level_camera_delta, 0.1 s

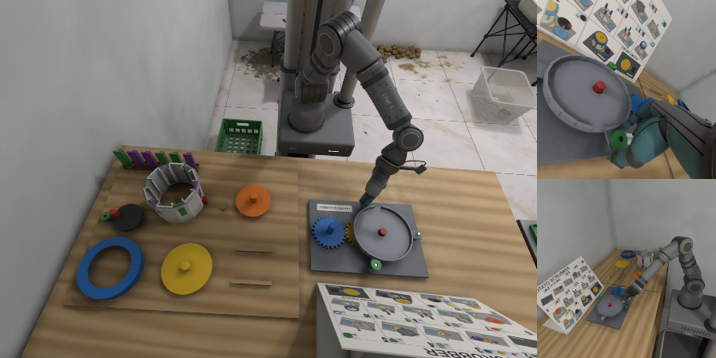R 304 721 372, 0 100 -1, -67 0 -74, 23, tips 12 14 104, 13 64 106, 5 36 62. Base. Camera 1621, 0 85 53, 100 0 0

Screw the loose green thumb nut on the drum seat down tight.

R500504500500500500499t500500500m500500500
